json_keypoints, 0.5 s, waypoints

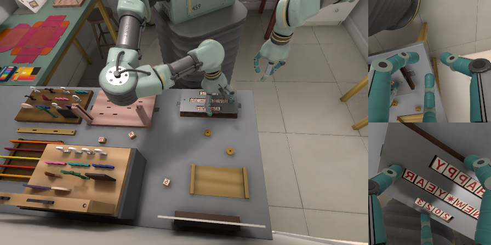R 363 -84 42, 9 15 -98, -51 -84 -17, 114, tips 0 -56 150, 64 26 147, -66 27 147. L 380 120 109, 0 0 -100, 25 97 0, 39, tips 0 27 147, 24 -13 147, -23 -14 147. Base. Camera 719 -359 640, -47 16 -87, 43 90 -7
{"right": {"points": [352.4, -101.8, 160.4, 397.1, -27.0, 53.9, 328.4, -140.2, 30.5], "thumb": [0.0, -55.8, 149.7], "index": [64.0, 25.6, 147.0], "middle": [-65.6, 27.0, 147.0]}, "left": {"points": [379.5, 120.4, 228.9, 387.2, 148.7, 109.0, 372.5, 92.0, 108.9], "thumb": [0.0, 27.4, 146.5], "index": [23.9, -13.4, 146.7], "middle": [-23.4, -13.7, 146.7]}, "base": [0.0, 0.0, 0.000]}

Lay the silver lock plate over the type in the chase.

{"right": {"points": [353.3, -100.9, 156.6, 393.2, -33.4, 48.0, 332.3, -133.8, 28.5], "thumb": [0.0, -56.0, 149.8], "index": [37.4, 21.5, 149.0], "middle": [-37.2, 21.5, 149.5]}, "left": {"points": [379.6, 120.4, 228.9, 387.4, 148.5, 108.9, 372.9, 92.2, 108.9], "thumb": [0.0, 27.5, 146.5], "index": [23.8, -13.3, 146.7], "middle": [-23.3, -13.6, 146.8]}, "base": [-0.1, -0.2, 0.000]}
